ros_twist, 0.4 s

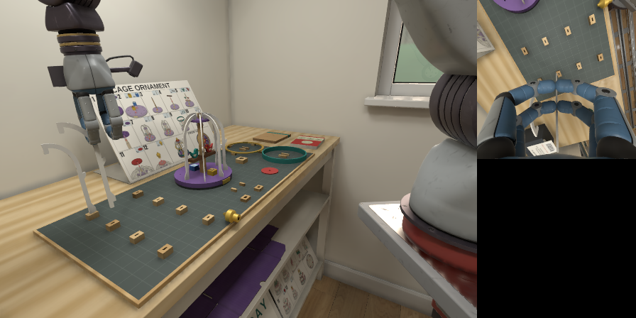R 864 -167 983, -4 -3 -100, -54 84 -1, 0, tips 18 -8 130, 18 6 130, -18 8 130, -18 -8 130. Base. Camera 641 311 1105, -4 -94 -33, -100 5 -2

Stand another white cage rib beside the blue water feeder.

twist: {linear: {x: -0.040, y: -0.110, z: 0.017}, angular: {x: 0.01, y: -0.02, z: -1.88}}
gripper: {position: 0.001}
thumb: {thumb_x: 0.001, thumb_y: 0.034, thumb_z: -0.024}
index: {index_x: 0.000, index_y: -0.047, index_z: -0.037}
middle: {middle_x: 0.000, middle_y: -0.048, middle_z: -0.038}
ring: {ring_x: 0.000, ring_y: 0.049, ring_z: -0.038}
cmd_vel: {linear: {x: 0.000, y: 0.000}, angular: {z: 0.000}}
